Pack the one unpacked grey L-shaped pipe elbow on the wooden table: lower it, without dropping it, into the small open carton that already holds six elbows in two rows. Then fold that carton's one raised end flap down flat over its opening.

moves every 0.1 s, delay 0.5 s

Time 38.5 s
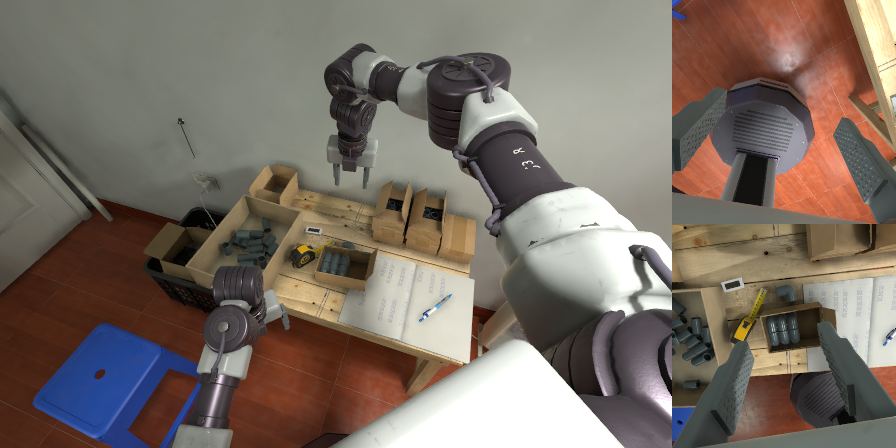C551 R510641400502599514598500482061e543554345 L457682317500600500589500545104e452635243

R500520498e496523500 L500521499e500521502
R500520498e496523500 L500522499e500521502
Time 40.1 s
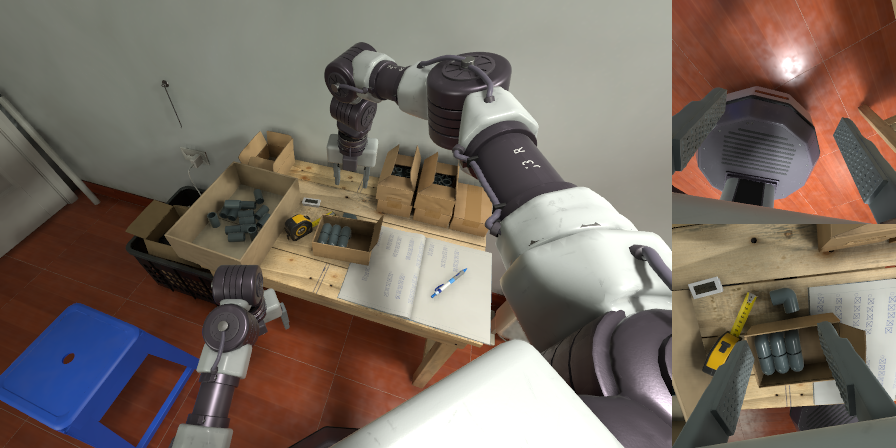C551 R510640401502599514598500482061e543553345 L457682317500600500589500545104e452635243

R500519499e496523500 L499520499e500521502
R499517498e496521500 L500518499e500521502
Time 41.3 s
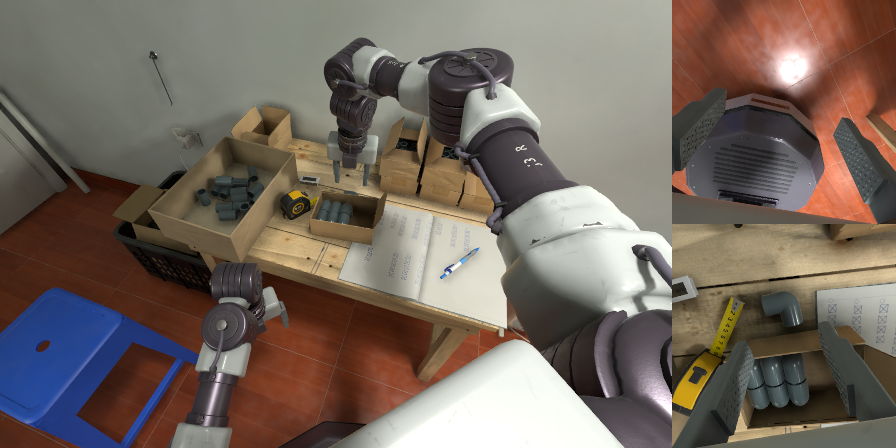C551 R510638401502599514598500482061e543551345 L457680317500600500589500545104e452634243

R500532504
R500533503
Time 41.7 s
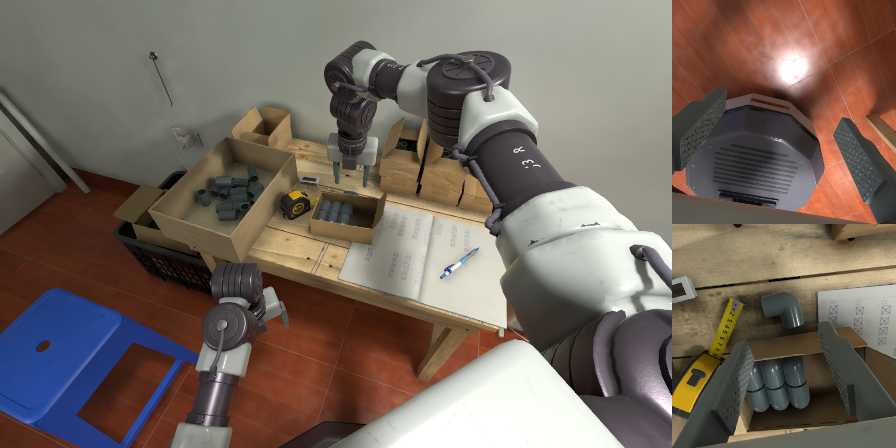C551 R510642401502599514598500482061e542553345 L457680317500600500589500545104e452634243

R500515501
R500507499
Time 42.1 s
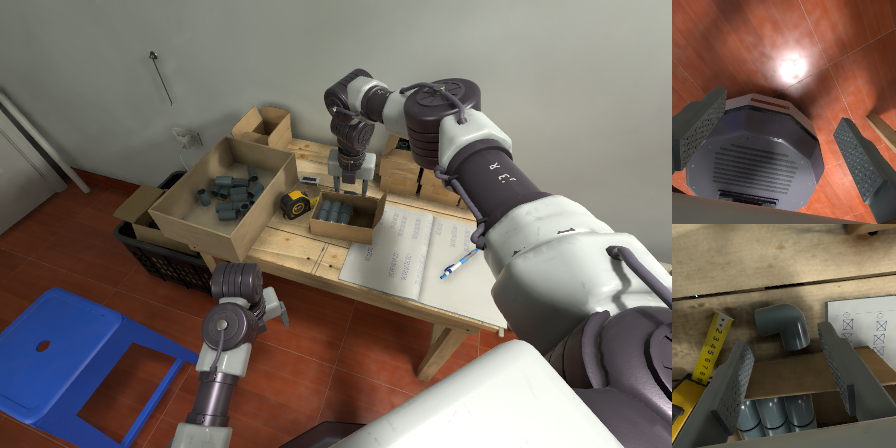C551 R511655403502599513598500481061e536562344 L457680317500600500589500545104e452634243

R500498498500500500477
hold
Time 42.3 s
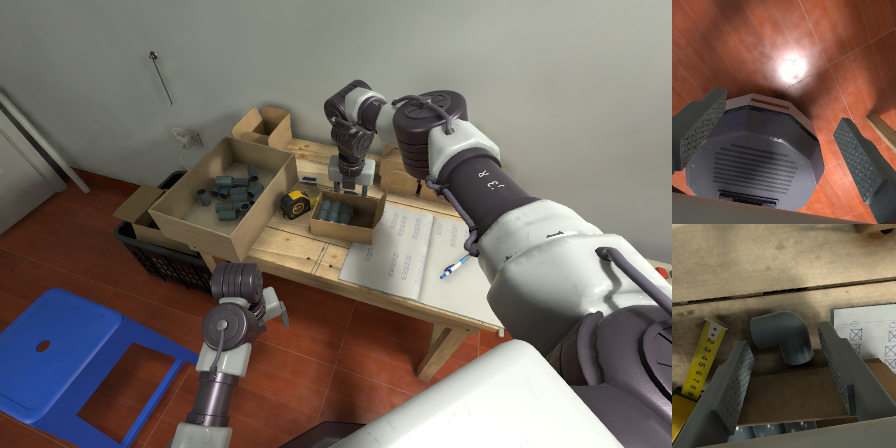C551 R511659404502599513598500481061e534565343 L457680317500600500589500545104e452634243

hold
hold
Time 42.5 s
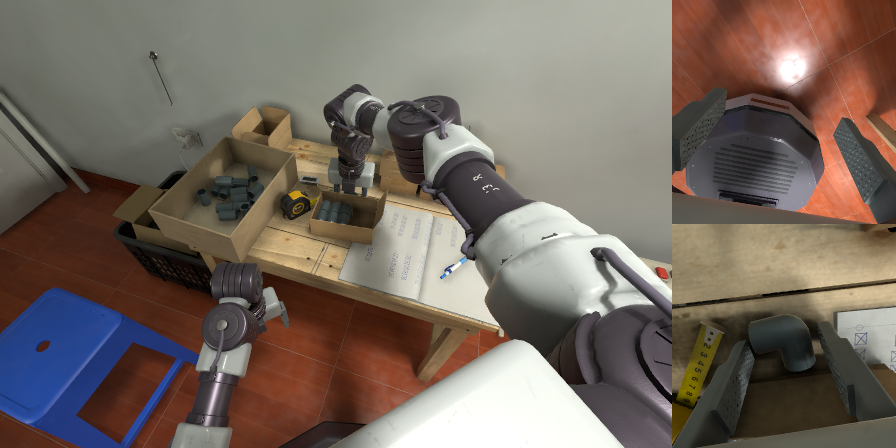C551 R511660404502599513598500481061e533566343 L457680317500600500589500545104e452634243

hold
hold
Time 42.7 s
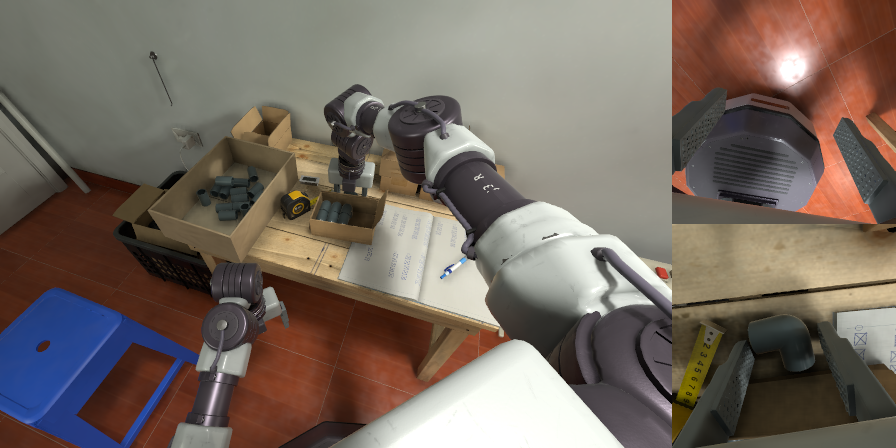C551 R511659404502599513598500481060e533566343 L457680317500600500589500545104e452634243

hold
R500499498501500500493
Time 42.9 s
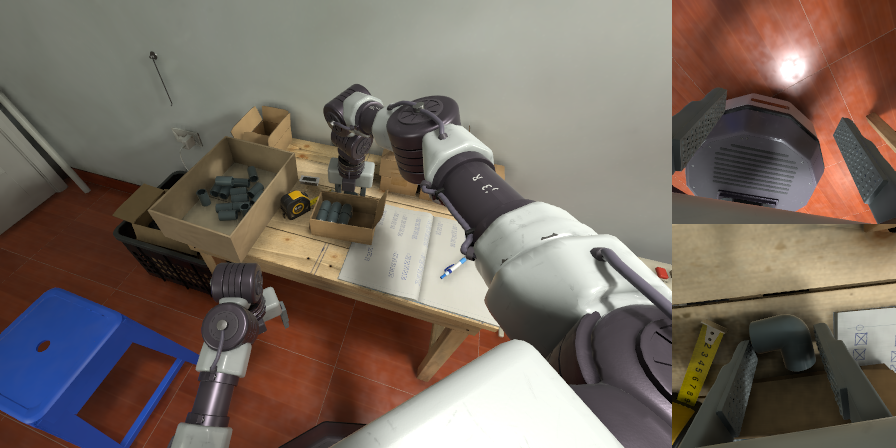C551 R511659404502599513598500481046e533566343 L457680317500600500589500545104e452634243

hold
hold
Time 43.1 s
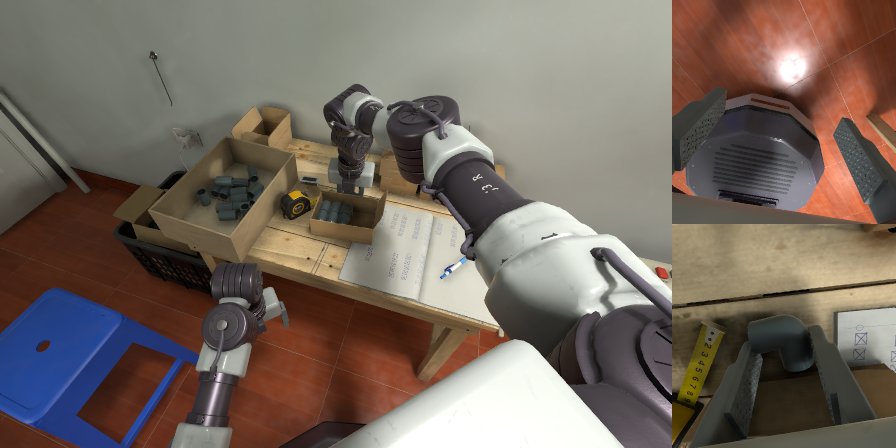C551 R511659404502599513598500481044e533566343 L457680317500600500589500545104e452634243

hold
hold
hold
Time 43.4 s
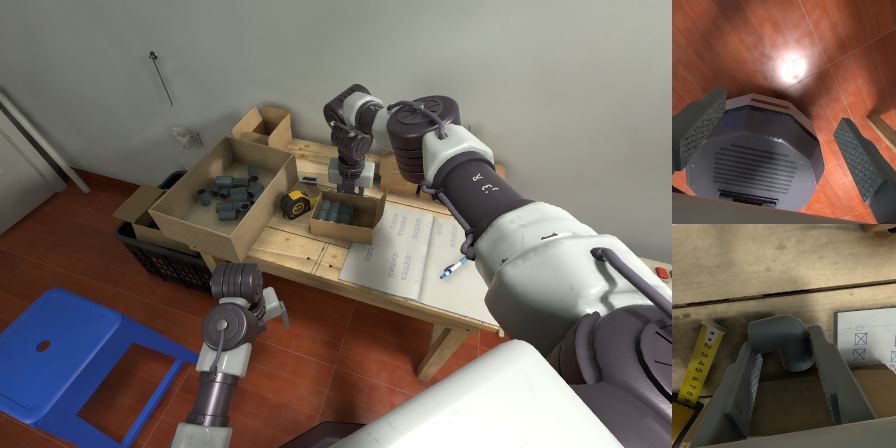C551 R511659404502599513598500481044e533566343 L457680317500600500589500545104e452634243

R500491498
R500481498
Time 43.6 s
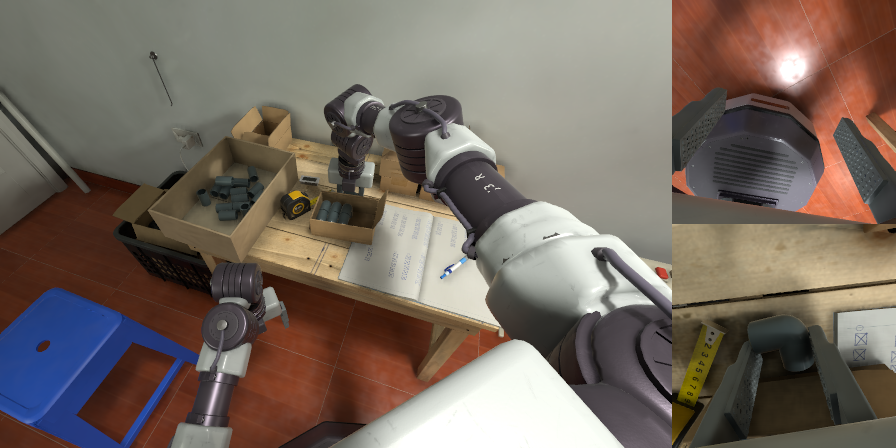C551 R511659404502599514598500481044e534566343 L457680317500600500589500545104e452634243

R500468498500500500500
R501460497
R501458497499499500500
R501462496499498500500e504475501
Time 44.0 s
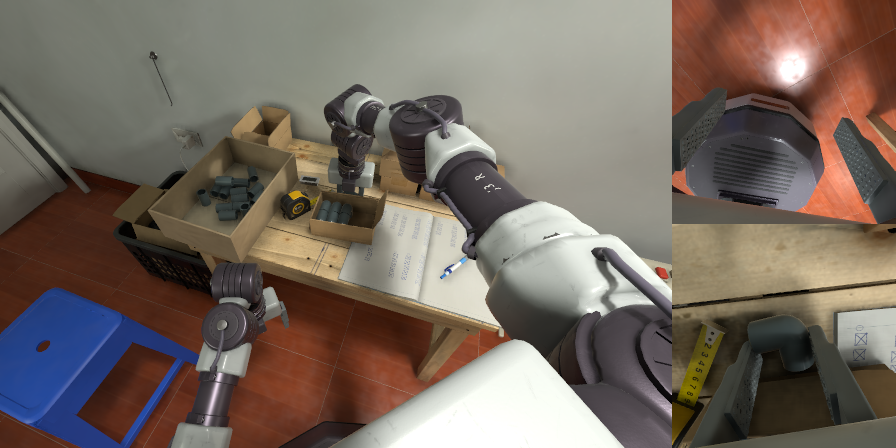C551 R511659404502599514598500481044e534565343 L457680317500600500589500545104e452634243

R500472495500495499500
R501483494500493499500
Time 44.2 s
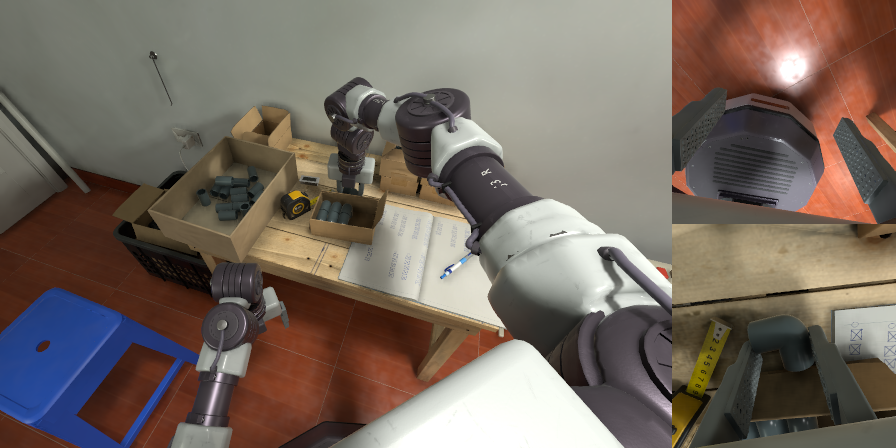C551 R511653404502599514598500481044e537561344 L457680317500600500589500545104e452634243

R501492491499488500500
R501497490499484500500
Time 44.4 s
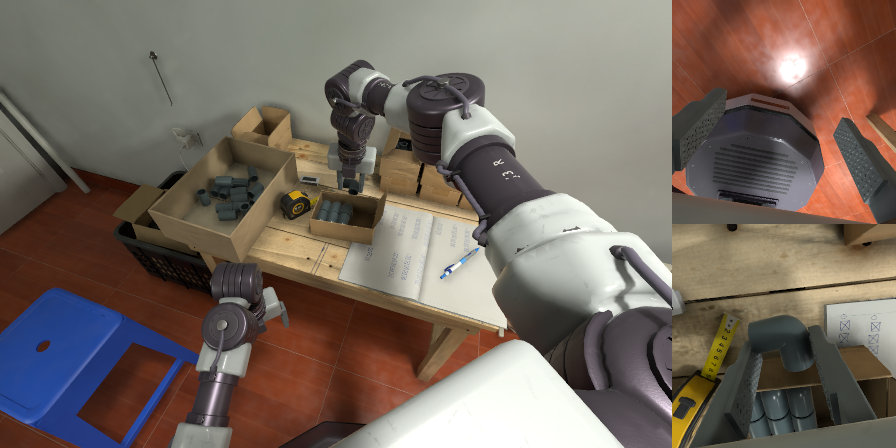C551 R511644404502599514598500482044e539556345 L457680317500600500589500545104e452634243

R502499489500482500500e514493499
R502500487500481500500e514492499
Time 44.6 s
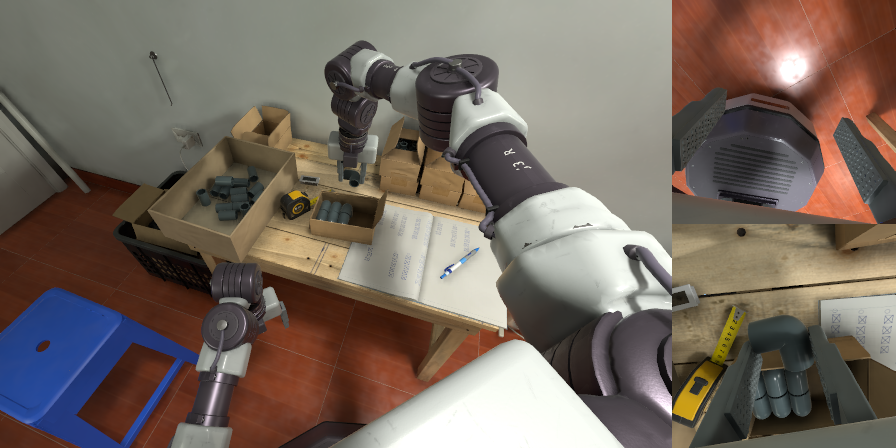C551 R511637403502599514599500485044e541551345 L457680317500600500589500545104e452634243

R503499487499481499500
R502499487499481499500
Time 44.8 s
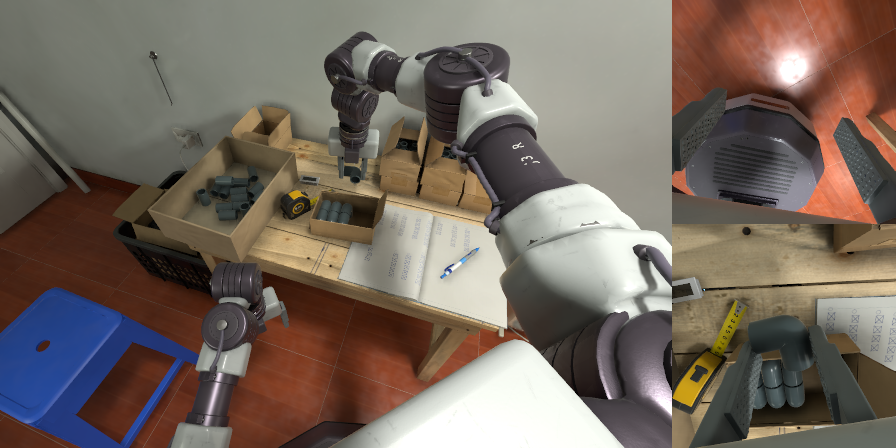C551 R511636402501599513600500493044e543549345 L457680317500600500589500545104e452634243

R502500488499481500500
R502500488499480500500
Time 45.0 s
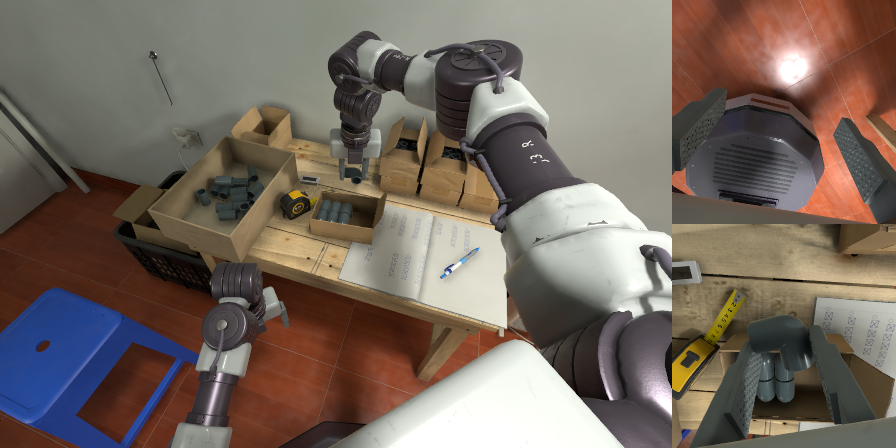C551 R511636400500599513600500506044e547548345 L457680317500600500589500545104e452634243

R502499488499480500500
R502499487500481499500
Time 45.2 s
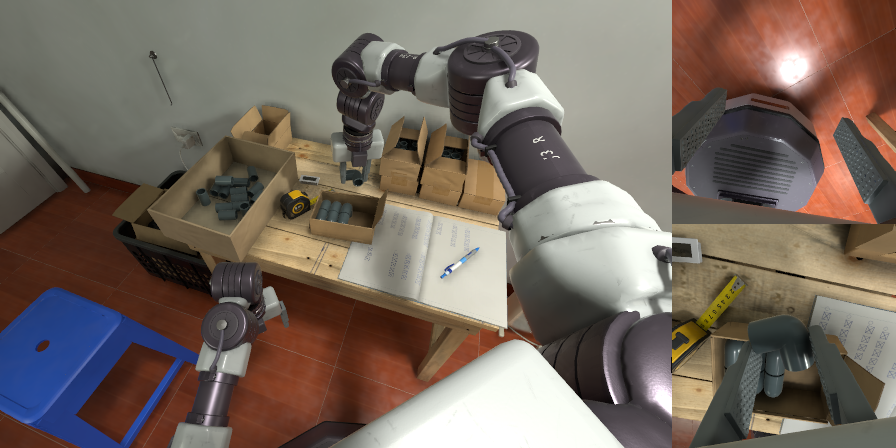C551 R512636398498599513598499519044e550546345 L457680317500600500589500545104e452634243

R502499487500481499500
R502499487499481500500
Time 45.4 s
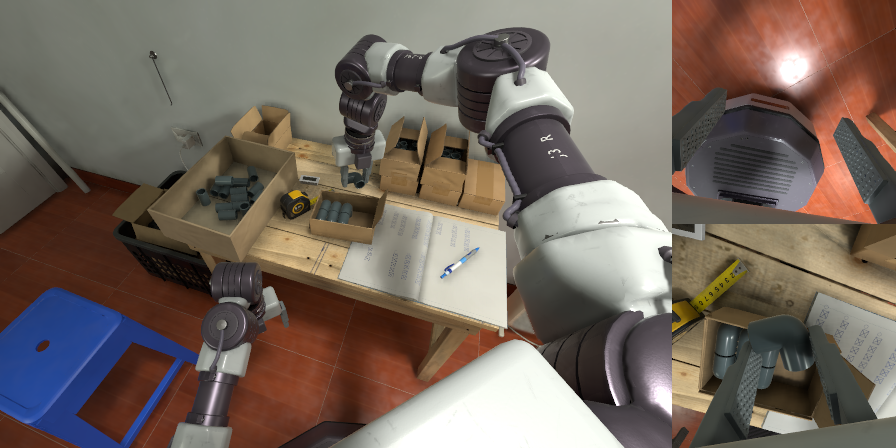C551 R512636395497599512595499533044e553545345 L457680317500600500589500545104e452634243

R502499488499481500500
R502499488499481500500
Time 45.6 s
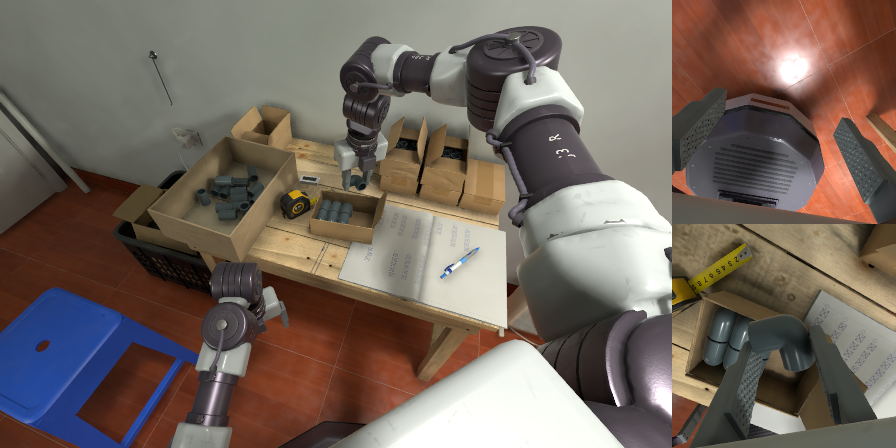C551 R513636393495599511589499546044e555545344 L457680317500600500589500545104e452634243

R502499488500481499500e504496499
R502500487500481499500e505498499
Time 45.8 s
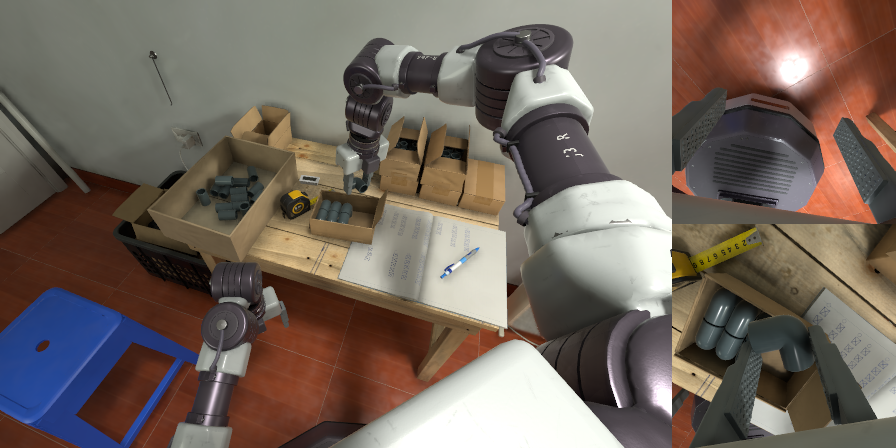C551 R513636391495599510582498558044e558544344 L457680317500600500589500545104e452634243

R502500487499481500500
R503500487499481500500
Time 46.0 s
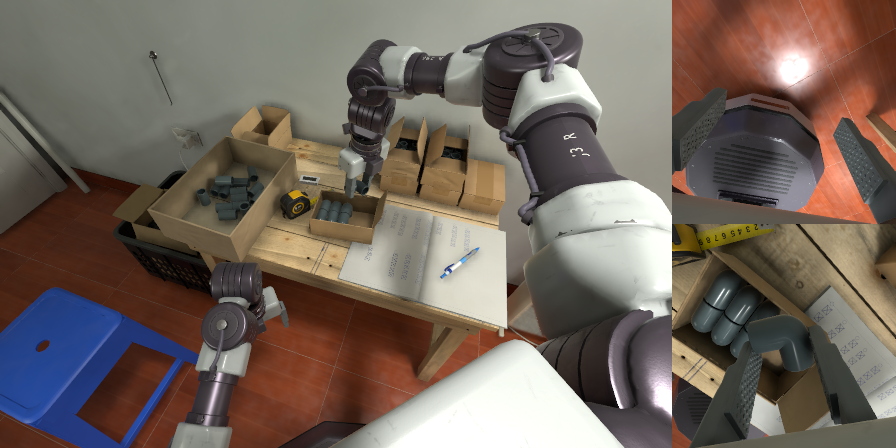C551 R514636388493599508573499569044e560544344 L457680317500600500589500545104e452634243

R503499489499482500500
R502499489500483499500
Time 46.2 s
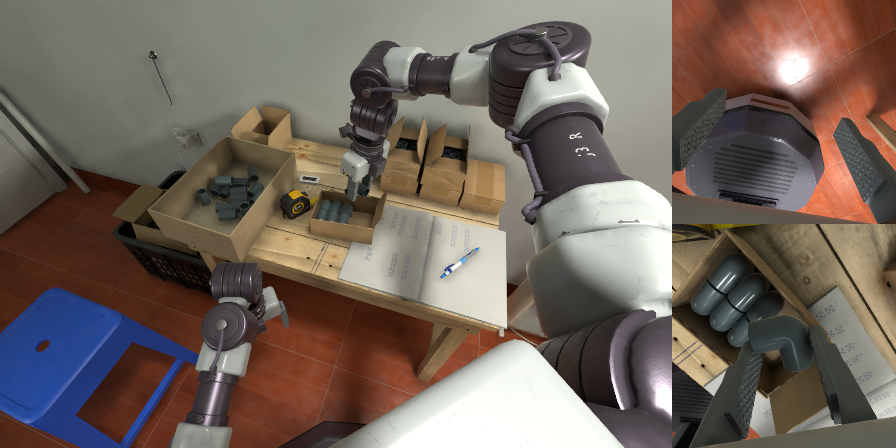C551 R514636386493599507563499578044e561543343 L457680317500600500589500545104e452634243

R501499491500487499500
R500499494500491500500
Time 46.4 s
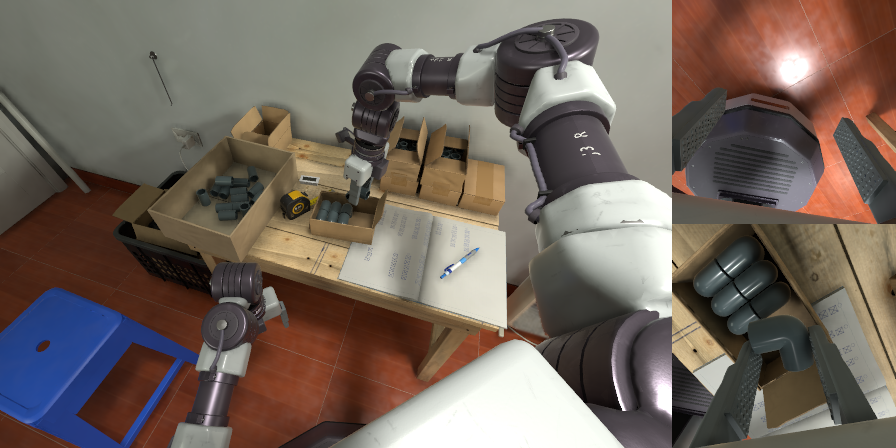C551 R514637384492600506551499586044e563543343 L457680317500600500589500545104e452634244

R500499497
R500499498
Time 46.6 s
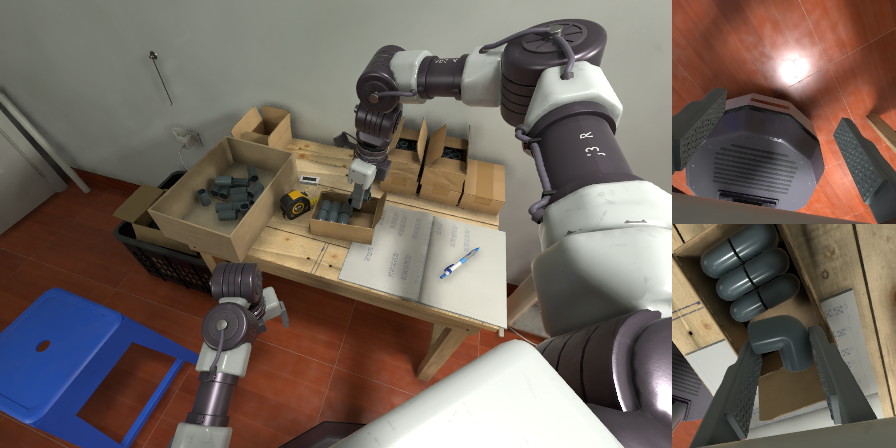C551 R515637381491600504539500592044e565543343 L457680317500600500589500545104e452634243

R500499498500500500500
hold
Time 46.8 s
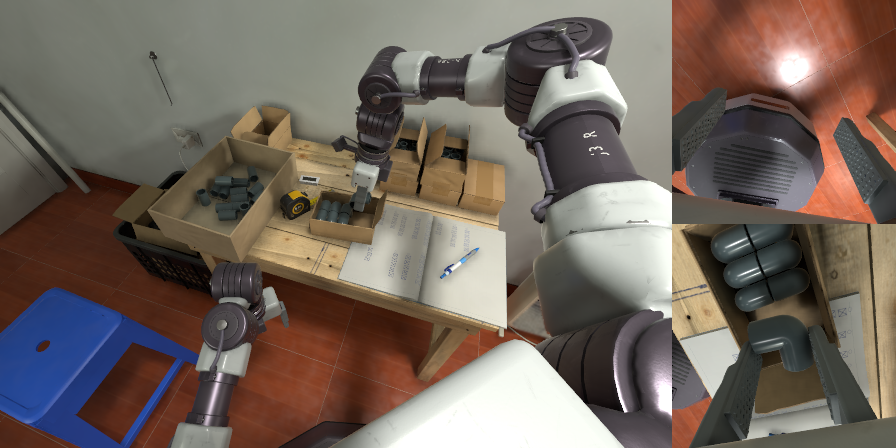C551 R515637380492600503529499596044e565542342 L457680317500600500589500545104e452634243

hold
hold
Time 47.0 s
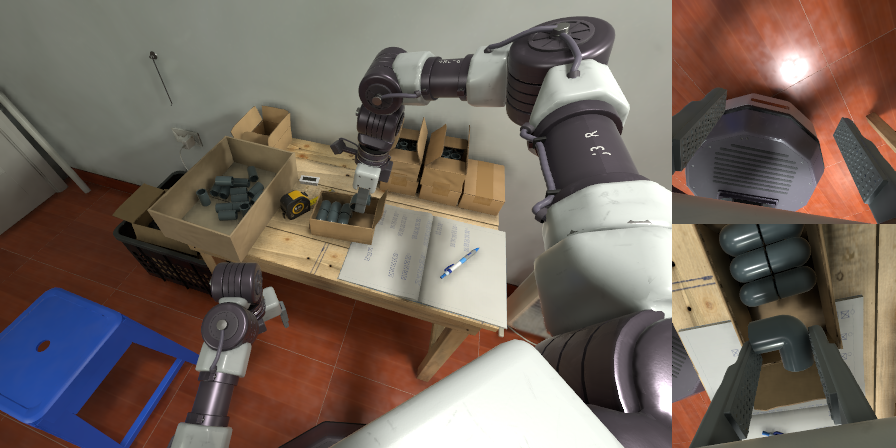C551 R516637379491600503526500597044e566542342 L457680317500600500589500545104e452634243

R500498499
R500498500
hold
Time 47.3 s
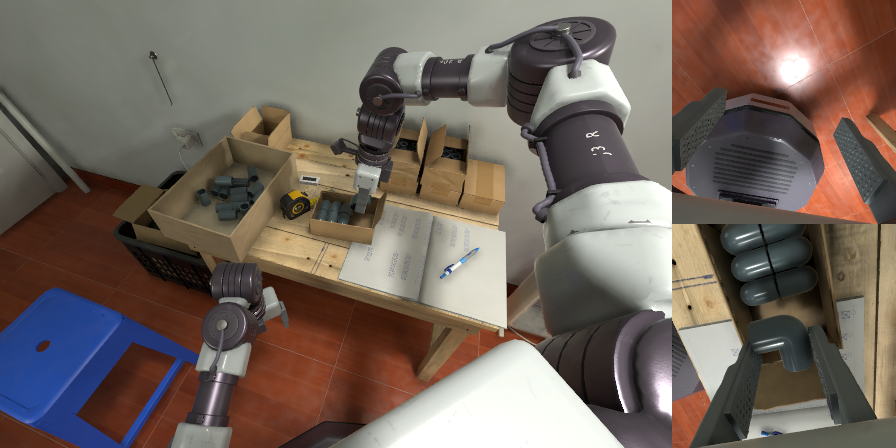C551 R516637379491600503526500597044e566542342 L457680317500600500589500545104e452634243

hold
R500499499
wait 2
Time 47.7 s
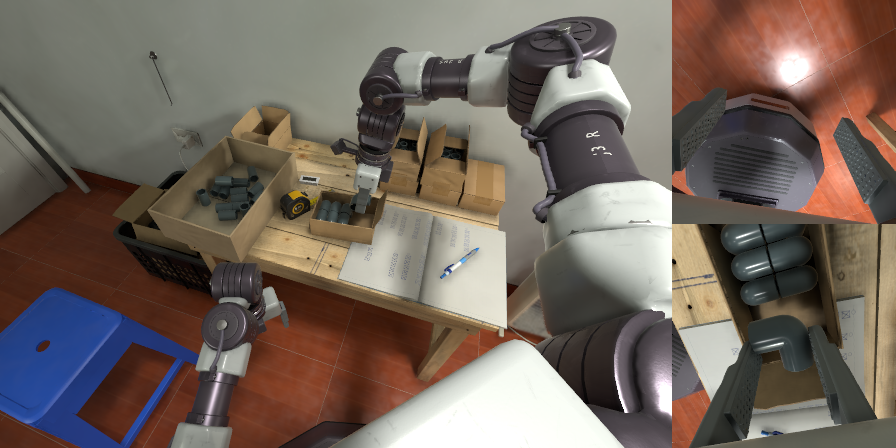C551 R516637379491600503526500597044e566542342 L457680317500600500589500545104e452634243

R500507499
R501517499
R502527499
R501532499
R501533499
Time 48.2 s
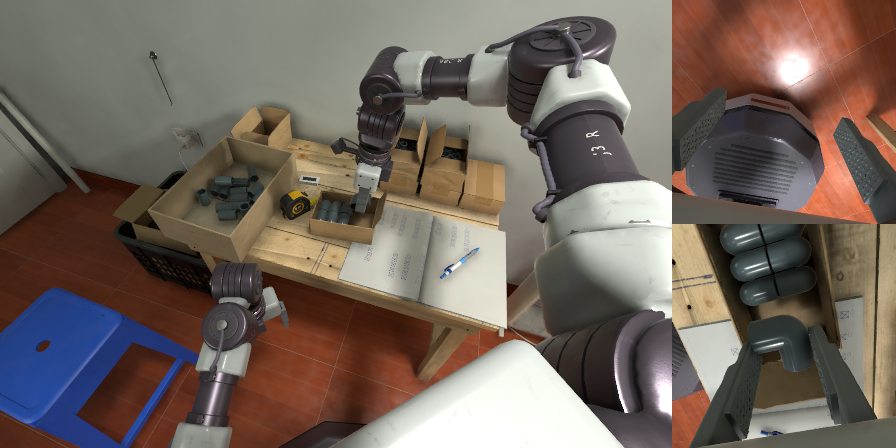C551 R516637379491600503526500597044e566542342 L457680317500600500589500545104e452634243

R501529499
R501521499e494511501
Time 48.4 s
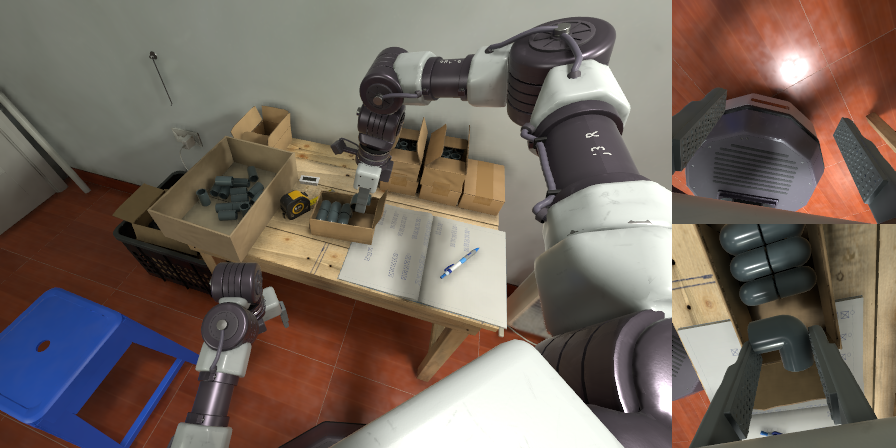C551 R516639379491600502526500597044e565544343 L457680318500600500589500545104e452634244

R500513498
R500505499
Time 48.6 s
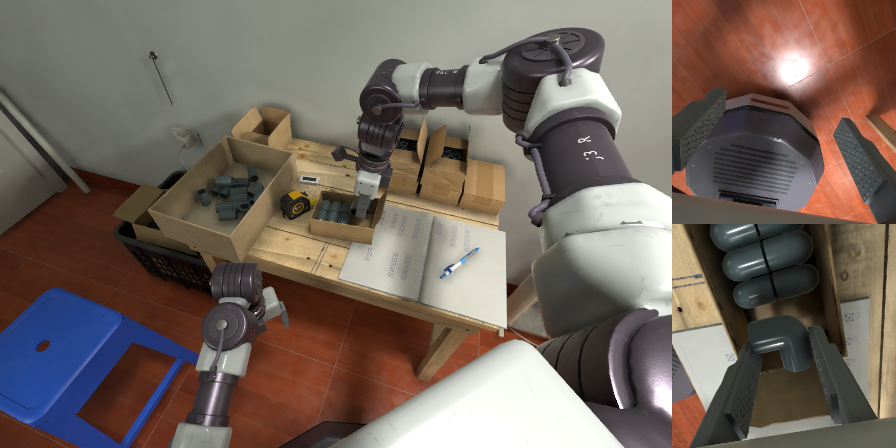C551 R516645379491600502526500597044e564548343 L457680317500600500589500545104e452634243

hold
hold
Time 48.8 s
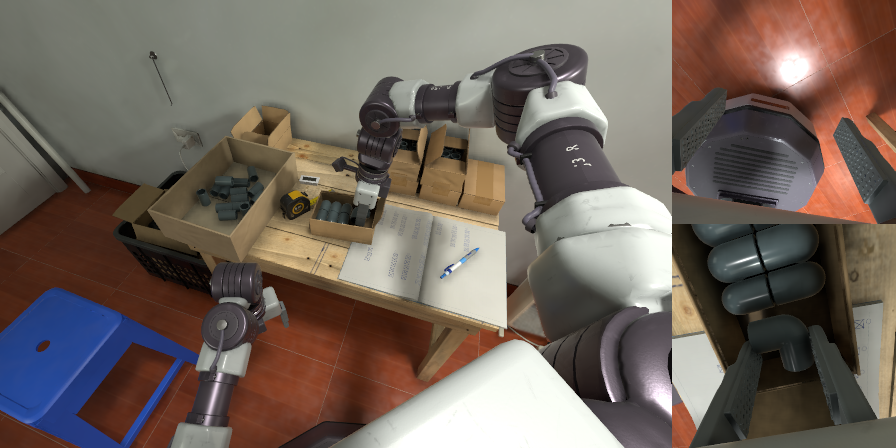C551 R516652379491600502526500597044e564552343 L457680317500600500589500545104e452634243

hold
hold
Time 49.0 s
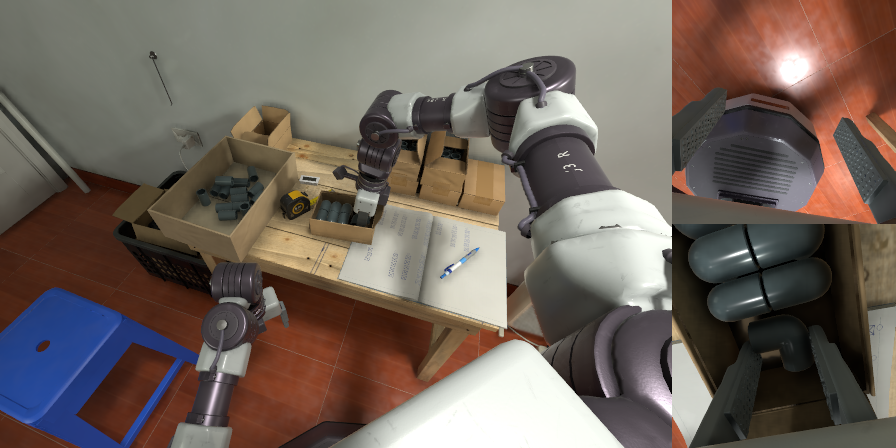C551 R517656379491600502526500597044e563553343 L457680317500600500589500545104e452634243

R500500499500500500510
R500500499500500500508
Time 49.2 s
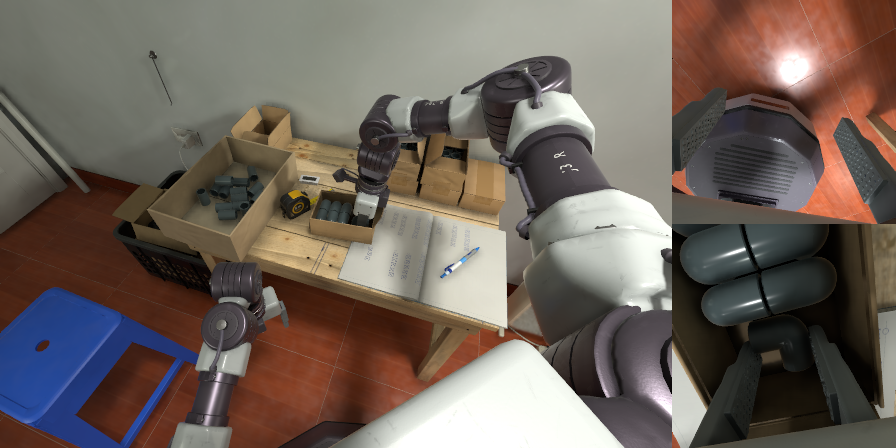C551 R517657379491600503526500597044e563553343 L457680318500600500589500545104e452634244

R500499499
hold
R500494499501500499500
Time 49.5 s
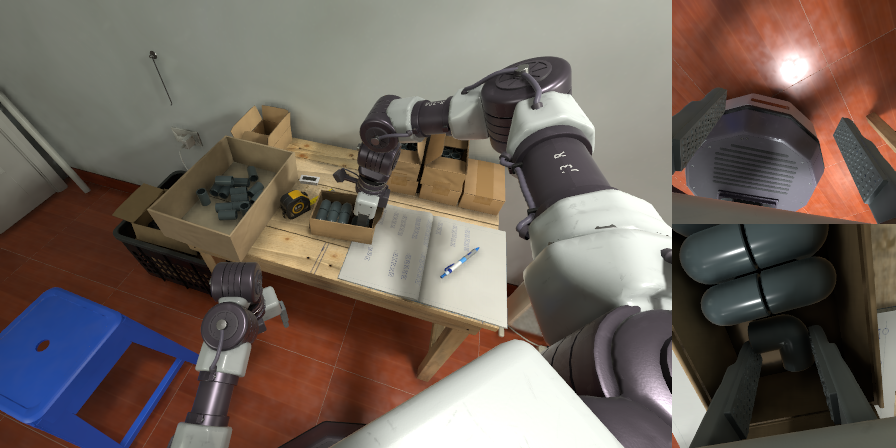C551 R517657379491600503526500597044e563553343 L457680318500600500589500545104e452634244

R500486499500500498500
R499474499499500496500
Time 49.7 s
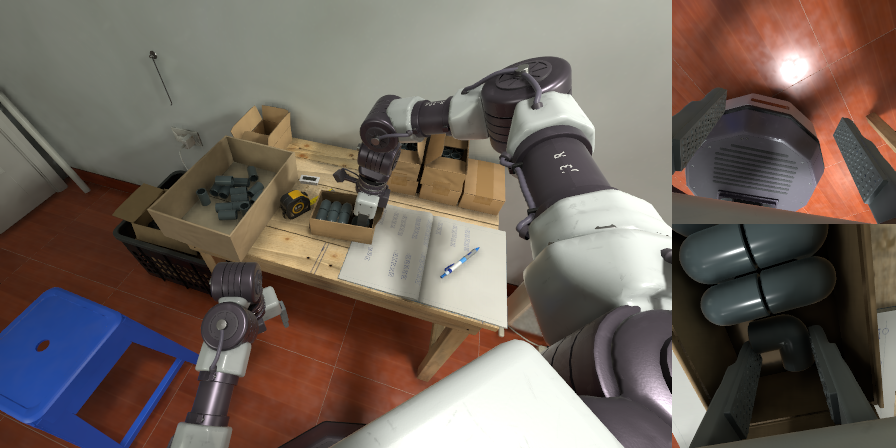C551 R517657379491600502526500597049e563554343 L457680318500600500589500545104e452634244

R499463498499500495500
R499456498499500494500
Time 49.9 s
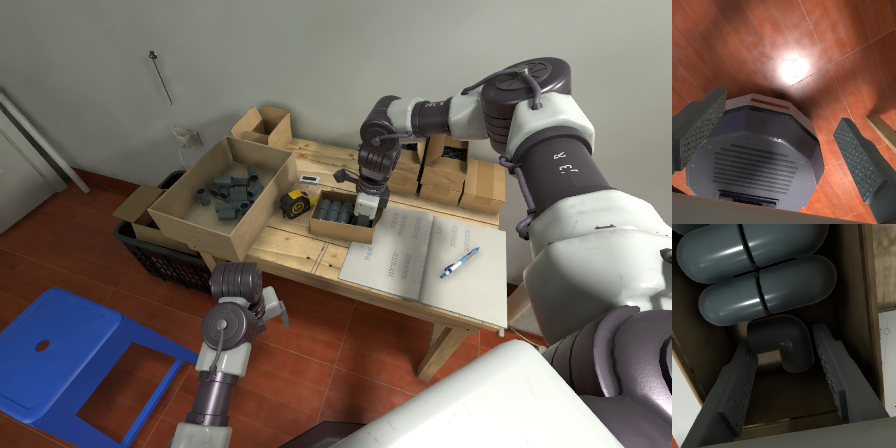C551 R517657379491600502526500597052e563553343 L457680317500600500589500545104e452634243

R500454498498500493500
R504460497498500494500
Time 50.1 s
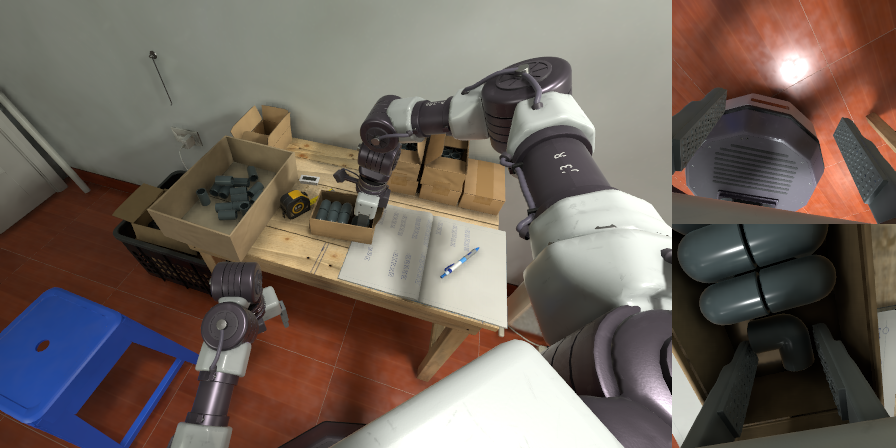C551 R517656379492600503526499597052e563552343 L457680317500600500589500545104e452634243

R511469496499500496500
R522480493499500497500e512485496
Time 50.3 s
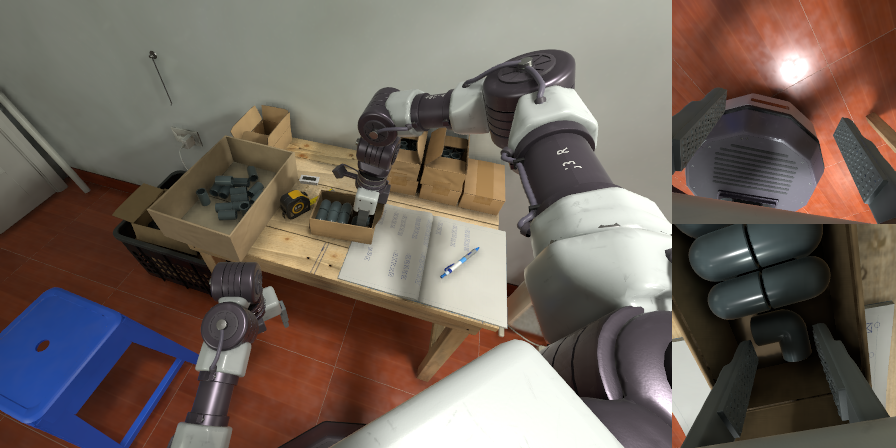C551 R517650379494600502526500597052e561548343 L457680317500600500589500545104e452634243

R533488490 L500499499
R536495490
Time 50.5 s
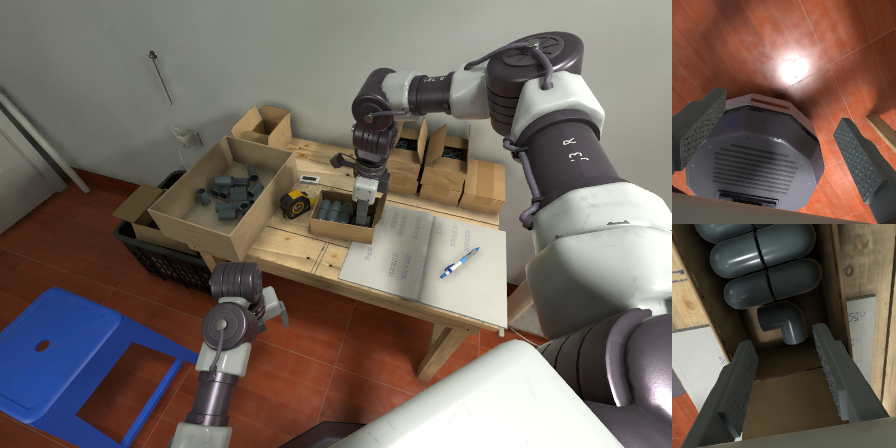C551 R517641379499600501526499597052e559542344 L457680317500600500589500545104e452634244

R532499490
R523504493
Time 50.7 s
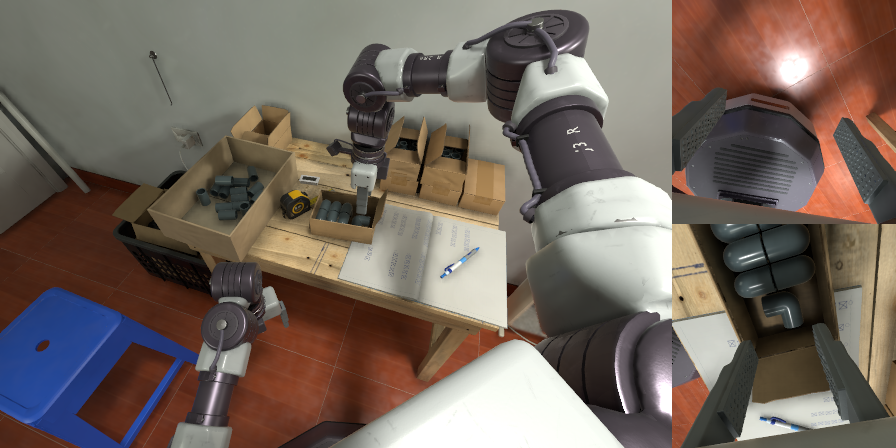C551 R518633379503600500526499597052e560538343 L457680317500600500589500545104e452634244

R512511496
R501515499
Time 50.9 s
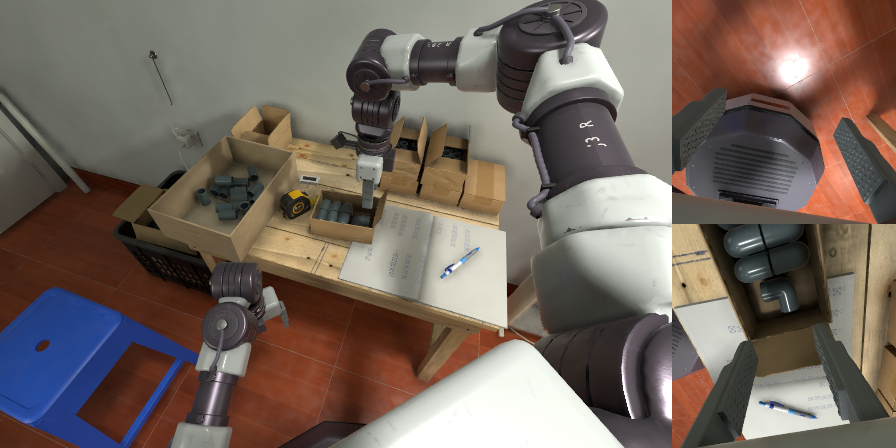C551 R523630377504600500526499597052e565536342 L457680317500600500589500545104e452634243

R490512501
R481506504
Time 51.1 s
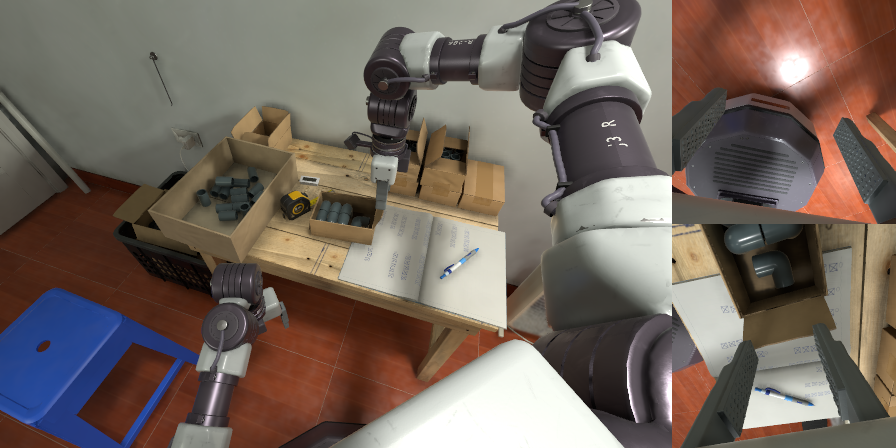C551 R531630376504600499526500597052e571537340 L457680317500600500589500545104e452634243

R475503505
R474503506
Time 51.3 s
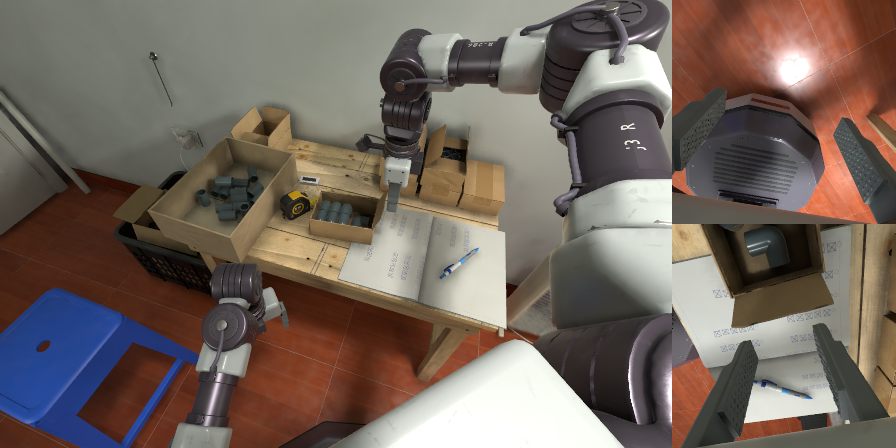C551 R535631374504600499526500597052e574538339 L457680317500600500589500545104e452634243

R474505505
R477508505
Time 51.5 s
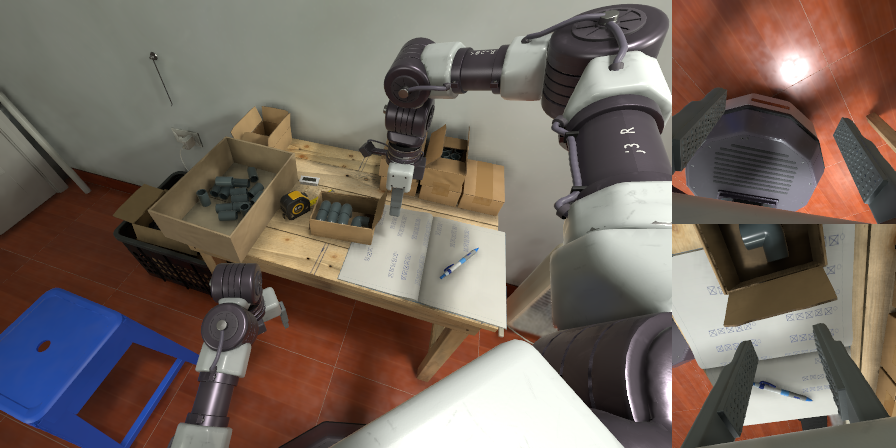C551 R535635375504600499526500597052e572540340 L457680317500600500589500545104e452634243

R479511504
R485513503
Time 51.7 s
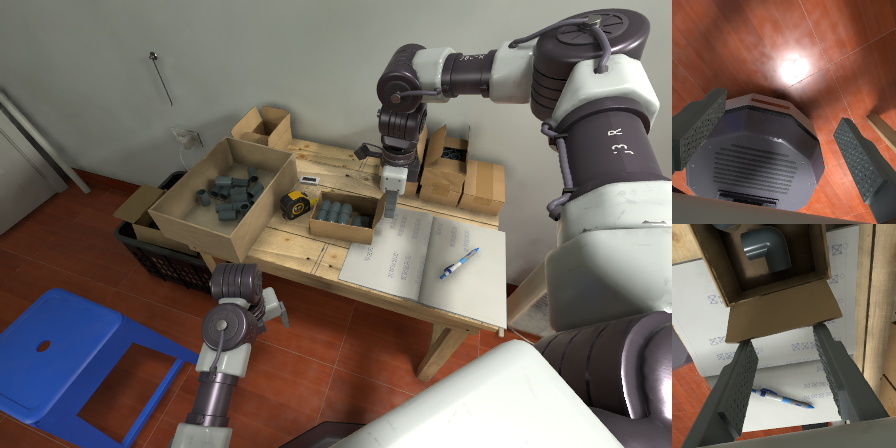C551 R530636376504600499526500597052e568540341 L457680317500600500589500545104e452634243

R492513501
R498511499
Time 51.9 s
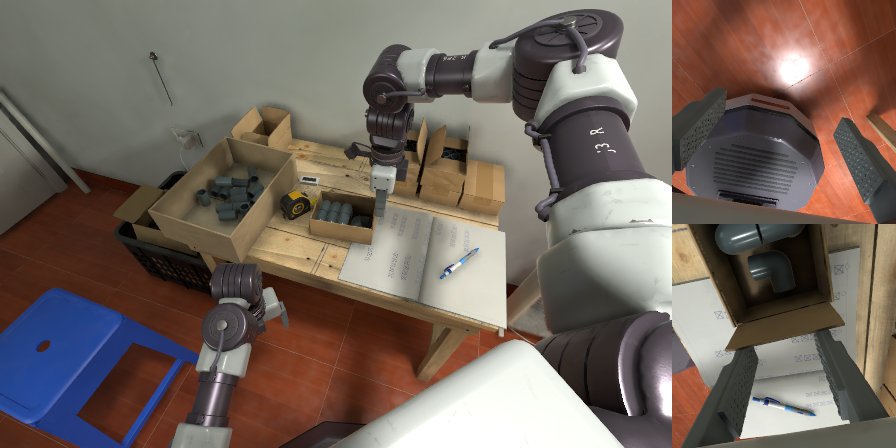C551 R525637377505600499526500597052e562541343 L457680317500600500589500545104e452634243

R500507499
R499503499
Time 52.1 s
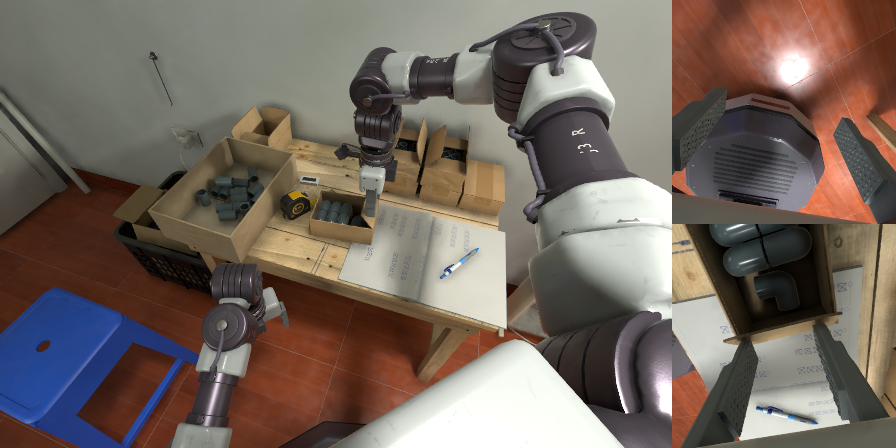C551 R520639378505600499526500597052e558543344 L457680317500600500589500545104e452634243

R499501499
R500500499
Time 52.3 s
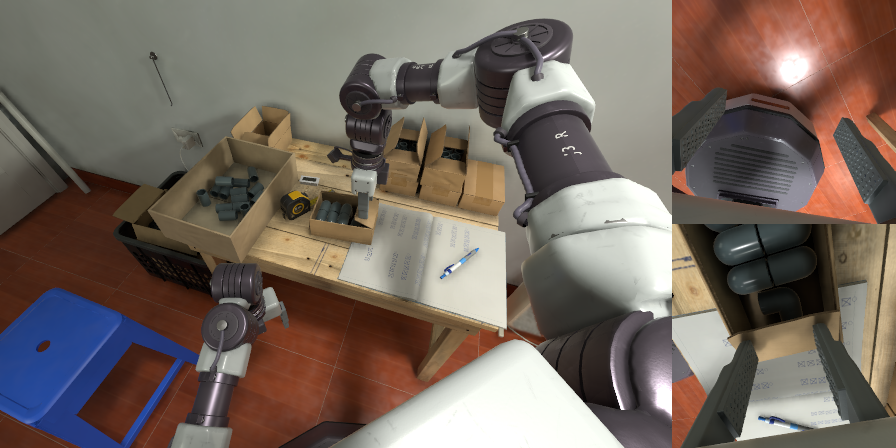C551 R518642379505600499526500597052e555545344 L457680317500600500589500545104e452634243

hold
hold
